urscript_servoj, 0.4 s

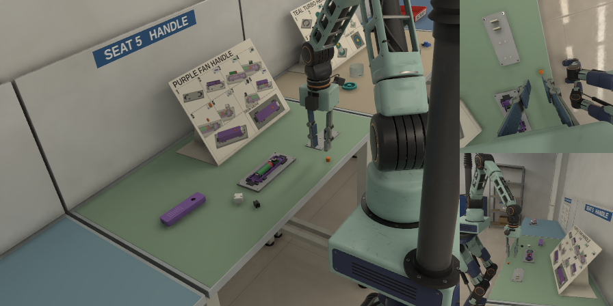R joints 55 35 18 109 -16 38 -118, 390 -301 70, 1 0 -100, -100 -2 -1, 32. Torso joints 353. Base. Camera -246 725 785, 60 -61 -51, -76 -63 -14
servoj([0.9526, 0.6118, 0.3138, 1.9050, -0.2800, 0.6571, -2.0572])
rq_move(196)
set_torso([0.353])
set_base([0.000, 0.000, 0.0000])

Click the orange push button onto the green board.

servoj([0.9743, 0.6636, 0.2906, 1.9127, -0.3016, 0.6064, -2.0766])
